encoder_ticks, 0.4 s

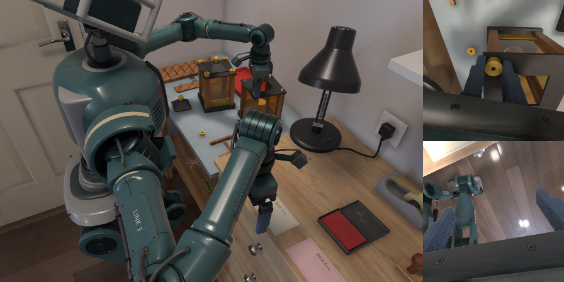R joints 112 92 -87 135 -72 108 -134, 269 -349 1033, 0 -1 -100, 0 -100 1, 110. L joints 87 34 -80 89 87 -99 -137, 505 153 962, 0 0 -100, 21 98 0, 22. Torso joints 363. Base. Camera 64 -730 1597, 22 71 -67, 95 -30 0
3326,3090,1053,3585,1226,3278,525,110,3036,2431,1141,3062,3040,927,492,22,363,0,0,2048

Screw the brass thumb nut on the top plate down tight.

3329,3089,1056,3583,1230,3283,526,110,3050,2432,1128,3062,3052,932,201,16,361,0,0,2048
